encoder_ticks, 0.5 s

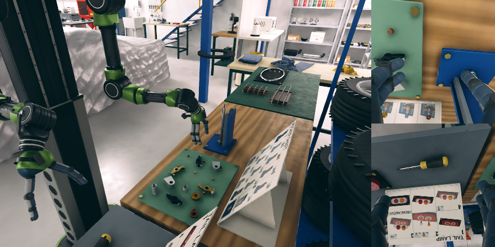R joints 0 -41 137 -44 -68 -70, 334 -290 1079, 57 0 -82, 0 100 0, 126, tips 0 -75 146, 12 74 147, -12 74 147. L joints 10 -6 101 -40 -77 -90, 469 354 970, 24 3 -97, -2 100 3, 85, tips 0 51 146, 12 -51 147, -12 -50 147. Torso joints 829. Base. Camera 875 -511 1581, -44 75 -49, 86 51 1
2045,1579,3609,1551,1270,1249,126,0,-75,146,12,74,147,-12,74,147,2156,1975,3199,1593,1169,1019,85,0,51,146,12,-51,147,-12,-50,147,829,0,0,2048

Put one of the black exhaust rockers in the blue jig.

2045,1579,3610,1551,1271,1249,126,0,-75,146,12,74,147,-12,74,147,2000,2117,3011,1600,899,1276,80,0,47,146,12,-47,147,-12,-47,147,829,0,0,2048
